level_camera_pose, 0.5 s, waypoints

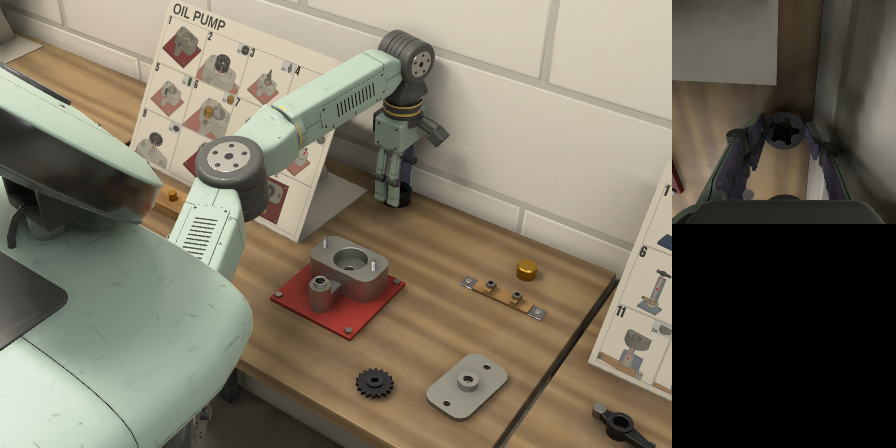R 107 884 1239, -1 100 -2, 59 2 81, 51. Base. Camera 914, 0 62 79, 100 0 0
R527721560499600498559502581051 B500500500

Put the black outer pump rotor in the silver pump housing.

R521707543499600498552503585042
